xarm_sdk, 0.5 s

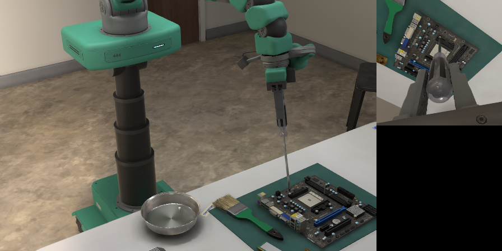R 833 52 242, 19 1 -98, -73 67 -13, 27. Camera 1759 -756 846, -77 44 -46, 52 85 -4
arm.set_servo_cartesian([833.0, 51.7, 241.6, -172.2, 8.0, -131.4])
arm.set_gripper_position(209)

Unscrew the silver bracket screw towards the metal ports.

arm.set_servo_cartesian([830.4, 53.9, 242.5, -184.6, 10.3, -200.8])
arm.set_gripper_position(4)
